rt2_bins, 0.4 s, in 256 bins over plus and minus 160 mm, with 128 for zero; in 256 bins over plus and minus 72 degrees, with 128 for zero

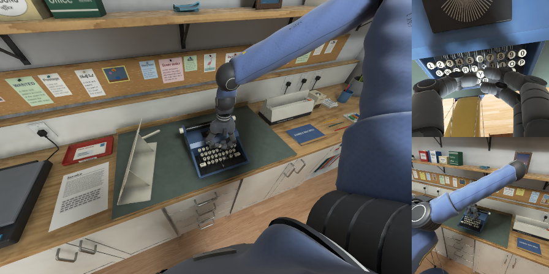R 565 -268 124, 0 1 -100, -20 -98 -1, 6, tips 0 -16 158, 15 14 160, -15 11 159. Base. Head -20 45. Camera 131 -35 683, 66 -24 -71, -34 -94 0

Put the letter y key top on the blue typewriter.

0 128 124 113 128 128 130 255 128 128 128 128 128 128 128 128 128 128 128 128 128 128
